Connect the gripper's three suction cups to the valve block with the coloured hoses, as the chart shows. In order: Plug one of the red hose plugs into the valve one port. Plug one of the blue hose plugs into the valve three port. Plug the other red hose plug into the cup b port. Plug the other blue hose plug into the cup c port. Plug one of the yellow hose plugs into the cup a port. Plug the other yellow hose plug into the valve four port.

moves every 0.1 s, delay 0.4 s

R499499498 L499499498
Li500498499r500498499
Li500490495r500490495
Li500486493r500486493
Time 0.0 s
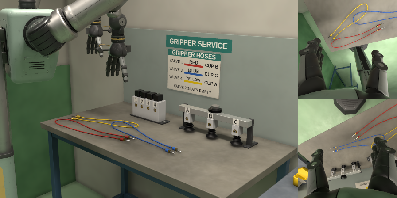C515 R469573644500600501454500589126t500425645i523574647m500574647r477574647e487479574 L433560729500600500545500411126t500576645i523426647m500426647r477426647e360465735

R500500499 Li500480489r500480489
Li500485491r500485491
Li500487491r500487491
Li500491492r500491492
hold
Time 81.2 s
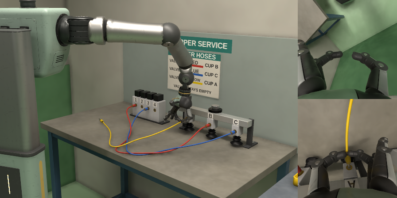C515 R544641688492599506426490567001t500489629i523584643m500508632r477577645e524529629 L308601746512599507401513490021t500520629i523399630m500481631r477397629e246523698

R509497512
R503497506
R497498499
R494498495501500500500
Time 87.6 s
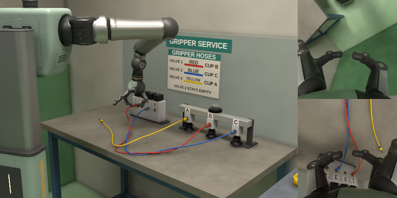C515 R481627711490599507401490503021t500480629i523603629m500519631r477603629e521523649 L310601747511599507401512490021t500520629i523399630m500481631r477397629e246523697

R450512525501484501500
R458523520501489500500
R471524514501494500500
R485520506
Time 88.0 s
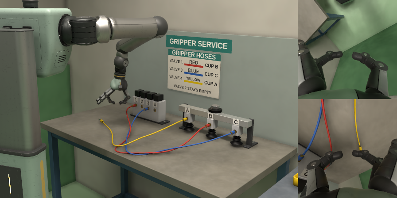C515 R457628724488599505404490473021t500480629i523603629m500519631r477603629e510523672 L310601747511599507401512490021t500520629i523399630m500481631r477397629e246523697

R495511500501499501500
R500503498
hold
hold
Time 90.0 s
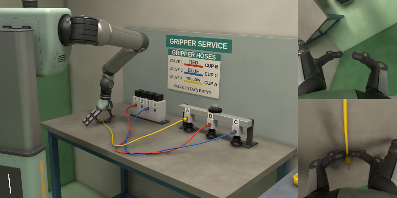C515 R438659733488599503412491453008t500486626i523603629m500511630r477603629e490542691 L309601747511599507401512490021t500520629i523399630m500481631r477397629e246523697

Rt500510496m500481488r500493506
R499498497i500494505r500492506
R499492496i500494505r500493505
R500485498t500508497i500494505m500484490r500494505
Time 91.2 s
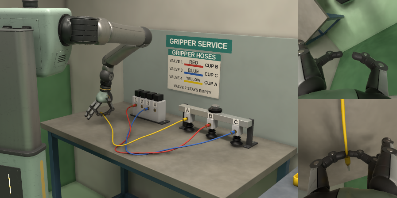C515 R438646733487599503412490453003t500487627i523589640m500508631r477586641e494534689 L309601747511599507401512490021t500520629i523399630m500481631r477397629e246523697

Ri500496502
R502498498500501500500t500506498i500497501m500488493r500499500
R511493495499507501500t500508497i500497501m500486491
R522488491499515501500i500497501r500499500
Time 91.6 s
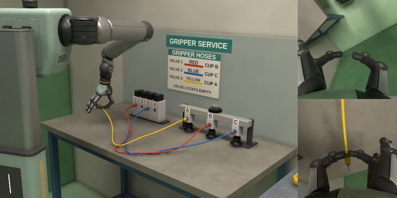C515 R438638733487599503412490453002t500487628i523584642m500508631r477580644e495529688 L309601747511599507401512490021t500520629i523399630m500481631r477397629e246524697

R532487488499521502500t500508496m500485490
R538488485499525503500
R540492484499526503500
R539495485499527502500
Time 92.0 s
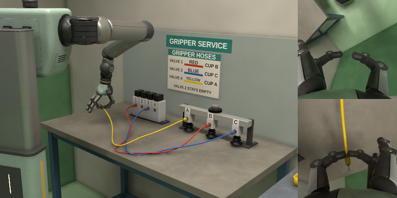C515 R440637732487599503410489457002t500488628i523580644m500508631r477578645e497528687 L309601747512599507401512490021t500520629i523399630m500481631r477397629e246524697

R538498485499527502500e520498466
R538500485499526502500
R538500485500526503500
R539502485500526503500
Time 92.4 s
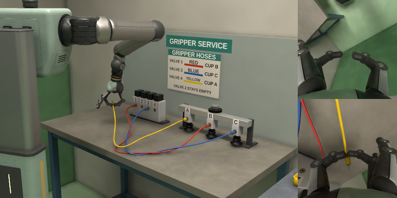C515 R455632727484599507402485491002t500488628i523578645m500508631r477578645e510527672 L310601747511599507401512490021t500520629i523399630m500481631r477397629e246524697

R539507485501526502500
R537513487501525502500
R535517496501519502500
R531519506501512501500
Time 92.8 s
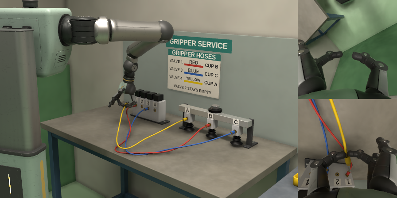C515 R472632721484598512407481531002t500488628i523578645m500508631r477578645e518527656 L309601747511599507401512490021t500520629i523399630m500481631r477397629e246523697

R523517512500506500500
R514513512t500509495m500482488e496504515
R506506507t500508496m500485490e497501511
Re499499504
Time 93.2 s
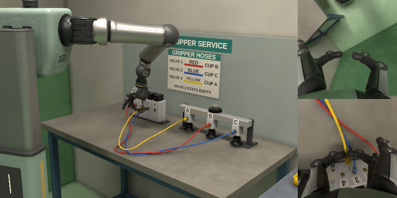C515 R489637716486597518425478562002t500488628i523578645m500508631r477578645e522530642 L310601747511599507401512490021t500520629i523399630m500481631r477397629e246523697

R500499498
hold
hold
R504497502
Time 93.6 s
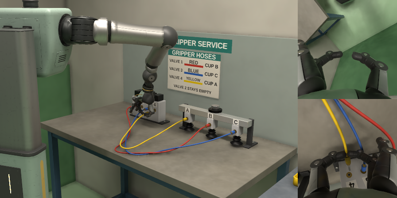C515 R497643721487597519428478566002t500488628i523578645m500507631r477578645e521532646 L310601748511599507401512490021t500520629i523399630m500481631r477397629e246523697

R508495504
R508496505501501500500
R507499505
R506502505500500500500
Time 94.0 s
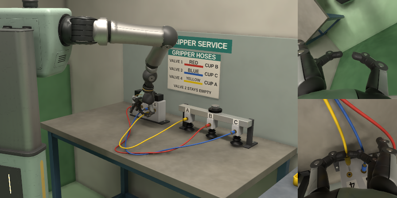C515 R497643721487597519428478566002t500488628i523578645m500507631r477578645e521532646 L310601747511599507401512490021t500520629i523399630m500481631r477397629e246523697

R505501506
R503497505
R501494504
R501494504
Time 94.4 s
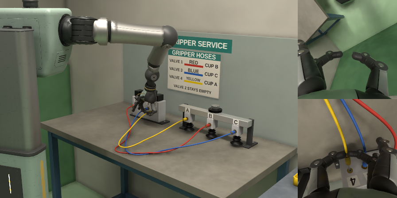C515 R500642723487597520429477566002t500488628i523578645m500507631r477578645e521532647 L310601747511599507401512490021t500520629i523399630m500481631r477397629e246523697

R503497504
R505499505t500509495m500484489
R507499507t500511494m500481487
Rt500512493m500479485
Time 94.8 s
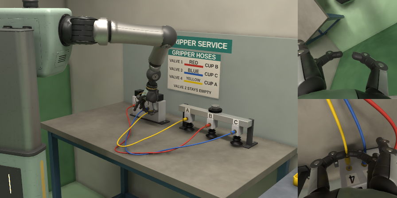C515 R501641726487597519428477566002t500488628i523578645m500507631r477578645e520532649 L310601747511599507401512490021t500520629i523399630m500481631r477397629e246523697

Rt500514492m500476482
R503499502t500515490m500474479
Rt500517488m500472476
R504499503
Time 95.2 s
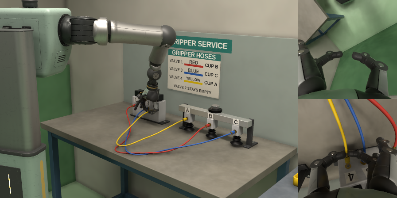C515 R503641728487597519428477566001t500488628i523578645m500507631r477578645e520532650 L309601747511599507401512490021t500520629i523399630m500481631r477397629e246523697

R507499506
R511498510
R513498514
R515498516
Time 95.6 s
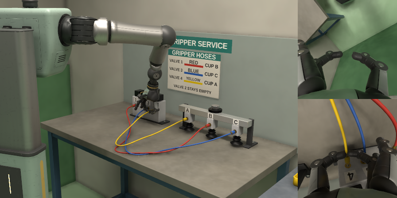C515 R503641728487597519428477566001t500488628i523578645m500507631r477578645e520532651 L310601747511599507401512490021t500520629i523399630m500481631r477397629e246523697

R512498512
hold
R510498509
hold
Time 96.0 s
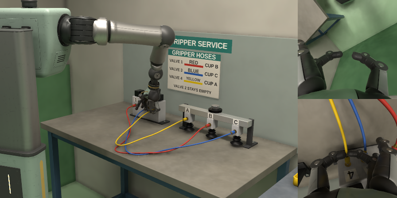C515 R505641730487597519428477566001t500489628i523578645m500507631r477578645e519532653 L309601747512599507401512490021t500520629i523399630m500481631r477397629e246523697

R509498508
R504498502
R498498497
R498498496
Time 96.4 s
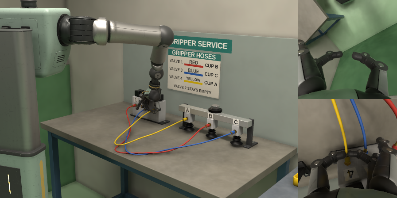C515 R505641730487597518428478566001t500489628i523578645m500507631r477578645e518533654 L309601747512599507401512490021t500520629i523399630m500481631r477397629e246523698

R498498497
Rt500514491i500498501m500476481r500499501
Rt500511494i500496502m500481487r500496502
Ri500497501r500497501
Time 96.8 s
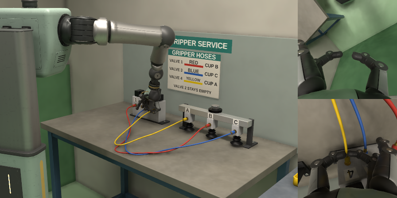C515 R505641730487597520429477566000t500489628i523578645m500507631r477578645e519532652 L310601747511599507401512490021t500520629i523399630m500481631r477397629e246523698

Rt500513492i500499500m500479484r500499500
R499499497i500501499m500478483r500502499
Rt500509494i500509496m500484488r500509496
Rt500500498i500519490m500498495r500514493
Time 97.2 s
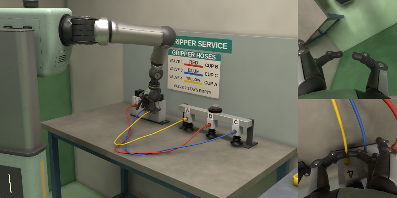C515 R505641730487597520429477566001t500488628i523577646m500507631r477577646e519532652 L310601747511599507401512490021t500520629i523399630m500481631r477397629e246523697

Rt500494501i500519489m500509499r500519489
Rt500493501i500517489m500510499r500513492
Rt500493501i500513491m500510500r500513491
Rt500496500m500505500r500510492
Rm500501500r500507494
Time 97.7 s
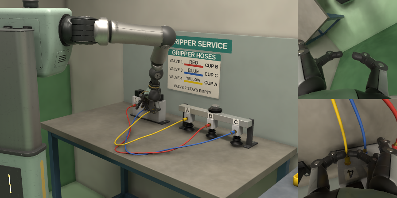C515 R505641730487597520428477566002t500488628i523583643m500508632r477582643e519532651 L310601747511599507401512490021t500520629i523399630m500481631r477397629e246523697

R500498499
R497487496m500501500r500502498
R492475491t500499500e504486491
R481470479t500497500m500503500
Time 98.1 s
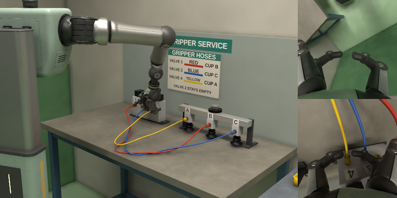C515 R504641729487597520428477566018t500482629i523602630m500518630r477600632e519532651 L310601747511599507401512490021t500520629i523399630m500481631r477397629e246523697

R470468468t500498500m500501500
R467465463t500495501m500504500
R467461464t500498501m500501500
R469461466t500496500m500504500
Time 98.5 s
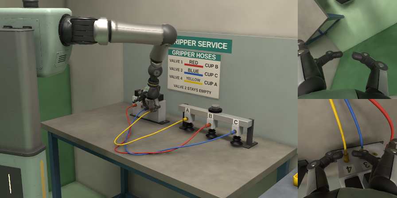C515 R503635728487597520428477566019t500481628i523601630m500518630r477601631e521529648 L310601747511599507401512490021t500520629i523399630m500481631r477397629e246523697

R471463469t500499500m500501500
R478472476t500496500m500504500
R485481484t500493501m500507500
R492490492t500490501m500510500
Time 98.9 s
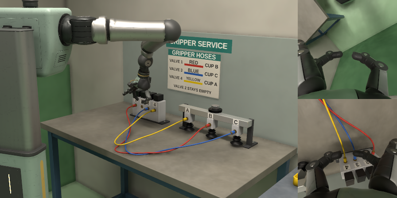C515 R489620713487597520428477566026t500477629i523601630m500521630r477601631e524524634 L310601747511599507401512490021t500520629i523399630m500481631r477397629e246523697

R498497497t500488505m500511505
Rt500488510m500512510
Rt500489512m500511513
Rt500490511m500511511
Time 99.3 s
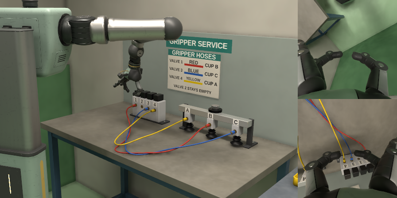C515 R479608703487597520428477566032t500474629i523601630m500525631r477601631e524522627 L310601747511599507401512490021t500520629i523399630m500481631r477397629e246523697

Rt500489508m500510507
R499499498t500489504m500510503
R498499499
hold
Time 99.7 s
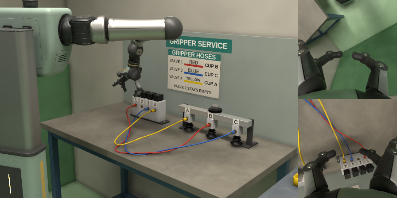C515 R479607702487597519429477566061t500461637i523601630m500539640r477601631e524522627 L310601747511599507401512490021t500520629i523399630m500481631r477397629e246523697

Rt500497500
Rt500499500
hold
hold
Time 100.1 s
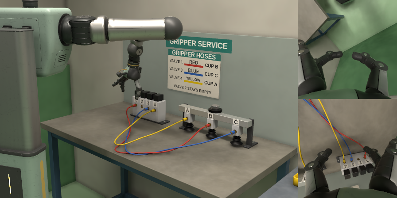C515 R478607702487597519428477566086t500448645i523601630m500551647r477601631e524522627 L310601747511599507401512490021t500520629i523399630m500481631r477397629e246523697

hold
hold
hold
hold
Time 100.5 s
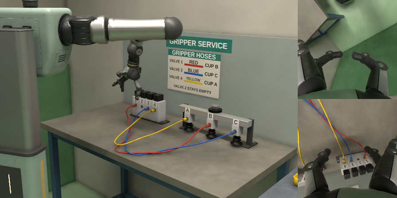C515 R478607702487597519428477566089t500446645i523601630m500552647r477601631e524522627 L310601747511599507401512490021t500520629i523399630m500481631r477397629e246523697

hold
hold
hold
hold
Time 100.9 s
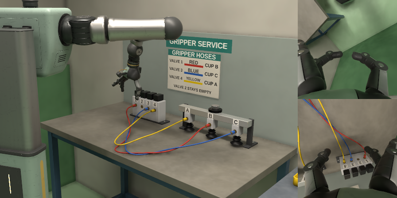C515 R478607702487597519428477566089t500446645i523601630m500552647r477601630e524522627 L310601747511599507401512490021t500520629i523399630m500481631r477397629e246523697

done
